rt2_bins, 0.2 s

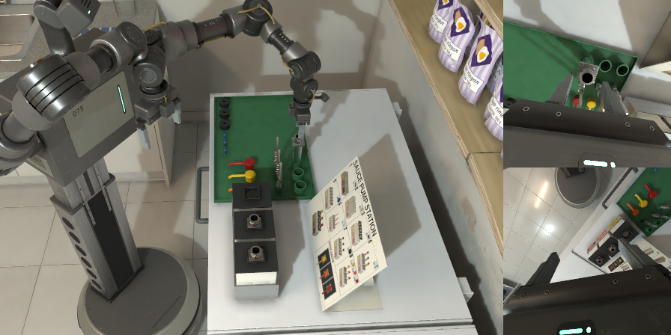R 313 49 542, 0 0 -100, 0 100 0, 110. L 436 596 197, 1 1 -100, 62 -78 0, 53. Base. Camera 1050 -587 1434, -39 55 -74, 82 58 0

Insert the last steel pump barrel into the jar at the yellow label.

0 128 128 128 128 128 128 0 128 128 123 128 128 128 133 128 128 128
